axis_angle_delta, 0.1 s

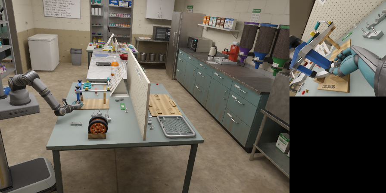R 460 -174 77, 44 90 0, 89 -43 -17, 26, tips 13 20 105, 18 58 106, 4 58 106. Base. Camera -45 -1762 831, 56 74 -38, 82 -57 8

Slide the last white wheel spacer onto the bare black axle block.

position: -0.3 -0.6 0.0; gripper: 2.6; thumb: 0.0 0.1 0.0; index: 0.0 0.1 0.0
base: 0.0 0.0 0.0
